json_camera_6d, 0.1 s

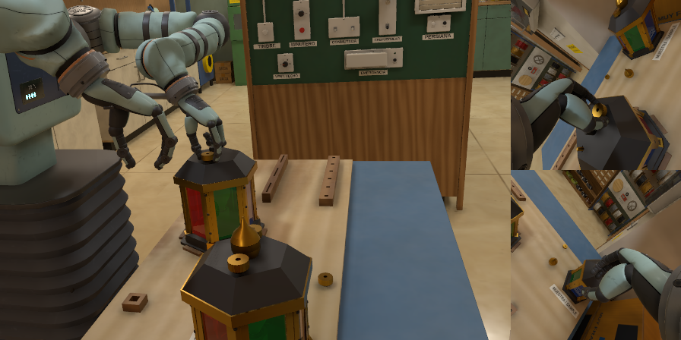R -146 -14 647, 8 93 36, 100 -5 -8, 28, tips 13 19 104, 18 59 105, 3 59 105. L -89 -27 918, 8 93 35, -84 -13 52, 14, tips 12 -21 104, 13 -58 105, 6 -38 62. Base. Camera 491, -8 -93 -35
{"right": {"position": [-0.146, -0.014, 0.647], "rotation": [0.056, -0.360, 0.931, 0.995, -0.052, -0.080], "gripper": 0.028, "thumb": [0.013, 0.019, 0.104], "index": [0.018, 0.059, 0.105], "middle": [0.003, 0.059, 0.105]}, "left": {"position": [-0.089, -0.027, 0.918], "rotation": [-0.532, 0.338, -0.776, -0.843, -0.128, 0.522], "gripper": 0.014, "thumb": [0.012, -0.021, 0.104], "index": [0.013, -0.058, 0.105], "middle": [0.006, -0.038, 0.062]}, "base": [0.000, 0.000, 0.000]}

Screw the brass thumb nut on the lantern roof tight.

{"right": {"position": [-0.146, -0.014, 0.647], "rotation": [0.056, -0.361, 0.931, 0.995, -0.052, -0.080], "gripper": 0.027, "thumb": [0.013, 0.019, 0.104], "index": [0.018, 0.059, 0.105], "middle": [0.003, 0.060, 0.105]}, "left": {"position": [-0.090, -0.027, 0.918], "rotation": [-0.532, 0.338, -0.776, -0.843, -0.128, 0.522], "gripper": 0.000, "thumb": [0.011, -0.031, 0.102], "index": [0.014, -0.048, 0.103], "middle": [0.006, -0.038, 0.062]}, "base": [0.000, 0.000, 0.000]}
